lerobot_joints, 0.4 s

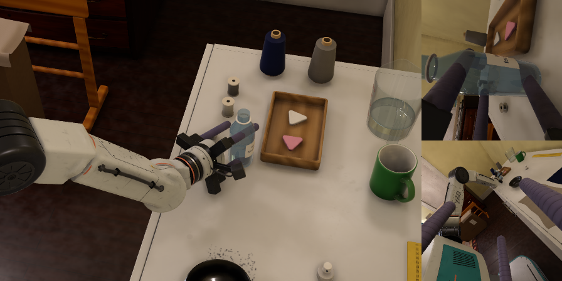R joints 130 84 81 138 142 39 -52, 407 -78 371, 23 96 -19, 97 -20 13, 116. L joints 125 31 -29 84 10 48 -78, 631 846 56, 52 83 -21, 33 -42 -85, 76. Torso joints 649. Camera 736 -52 1068, -13 65 -75, 98 20 1
{"right_j1.pos": 130.5, "right_j2.pos": 84.2, "right_j3.pos": 80.8, "right_j4.pos": 138.0, "right_j5.pos": 141.6, "right_j6.pos": 39.2, "right_j7.pos": -52.0, "right_grip.pos": 100, "left_j1.pos": 125.5, "left_j2.pos": 31.0, "left_j3.pos": -29.4, "left_j4.pos": 84.2, "left_j5.pos": 10.0, "left_j6.pos": 48.3, "left_j7.pos": -78.4, "left_grip.pos": 66, "t1.pos": 648.9}

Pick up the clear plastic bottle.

{"right_j1.pos": 130.5, "right_j2.pos": 84.3, "right_j3.pos": 80.9, "right_j4.pos": 138.0, "right_j5.pos": 141.7, "right_j6.pos": 39.2, "right_j7.pos": -52.0, "right_grip.pos": 100, "left_j1.pos": 127.0, "left_j2.pos": 30.5, "left_j3.pos": -30.5, "left_j4.pos": 85.2, "left_j5.pos": 8.6, "left_j6.pos": 47.9, "left_j7.pos": -78.4, "left_grip.pos": 59, "t1.pos": 649.0}
